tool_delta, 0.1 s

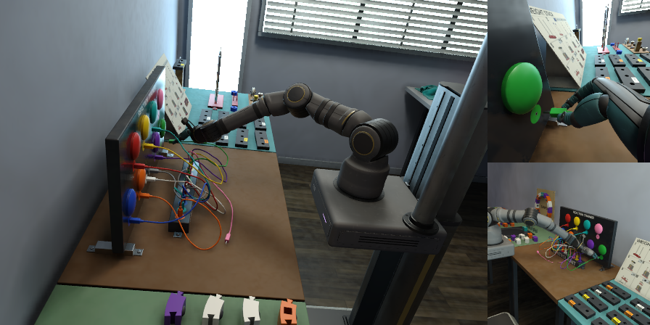R -183 646 1300, -76 64 9, 12 1 99, 0, tips 12 31 105, 14 50 106, 6 38 53. Base. Camera 734, 6 48 88, 99 -12 0

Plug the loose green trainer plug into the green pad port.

R501496512499499500500t502514496i501487496m500500501 B500500500
